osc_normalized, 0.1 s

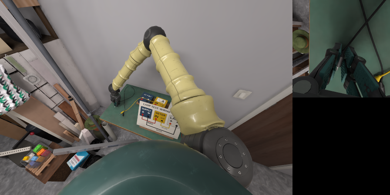R 777 -131 38, 14 6 -99, -88 -44 -15, 12. Base. Head -34 49. Camera 116 -44 816, 55 -37 -75, -55 -83 0

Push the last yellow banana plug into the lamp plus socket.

[0.001, 0.004, -0.023, 0.000, 0.000, 0.000, 1.00, 0.000, 0.000, 0.000, 0.000, 0.000]
